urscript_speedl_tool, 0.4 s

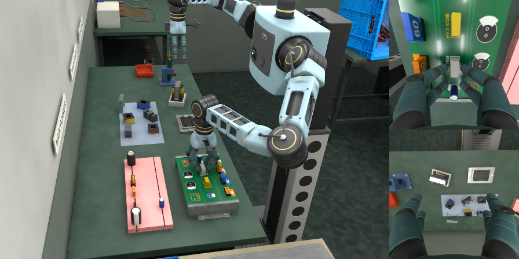R -51 549 1521, 0 100 0, 19 0 -98, 112, tips 19 -66 131, 19 66 131, -19 66 131, -19 -66 131. L 56 767 1027, 0 100 0, -98 0 -20, 21, tips 19 18 131, 19 -19 131, -19 -19 131, -19 19 131. Base. Camera 826, 2 52 85, 100 -4 0

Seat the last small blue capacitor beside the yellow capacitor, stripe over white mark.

speedl(in_tool([0.000, 0.000, 0.000, 0.00, 0.00, 0.00]), a=5) # right
rq_move(0) # right
set_thumb([0.000, 0.000, 0.000]) # right
set_index([0.000, 0.000, 0.000]) # right
set_middle([0.000, 0.000, 0.000]) # right
set_ring([0.000, 0.000, 0.000]) # right
speedl(in_tool([0.019, 0.026, -0.051, 0.00, 0.00, -0.04]), a=5) # left
rq_move(187) # left
set_thumb([0.000, 0.013, 0.000]) # left
set_index([0.000, -0.011, 0.000]) # left
set_middle([0.000, -0.011, 0.000]) # left
set_ring([0.000, 0.013, 0.000]) # left
set_base([0.000, 0.000, 0.000])
